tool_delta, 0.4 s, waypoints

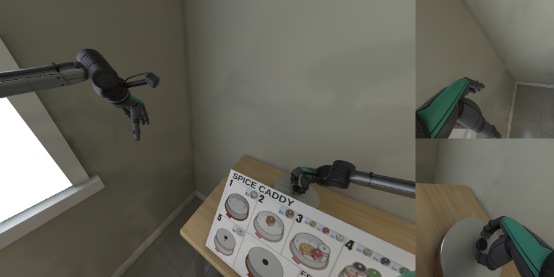R 388 490 398, 0 100 3, 15 -3 99, 37, tips 15 22 124, 24 73 125, 7 74 126, -10 42 59, -21 40 54. L -229 225 427, 0 100 0, 15 0 -99, 96, tips 15 12 123, 21 -106 124, 4 -106 125, -13 -107 122, -28 -104 102. Base. Camera 1462, 0 53 85, 100 0 0

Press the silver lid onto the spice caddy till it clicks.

R498497478500500500501t500499500i500501500m500499500r500498505l500500503 L500500500 B500500500
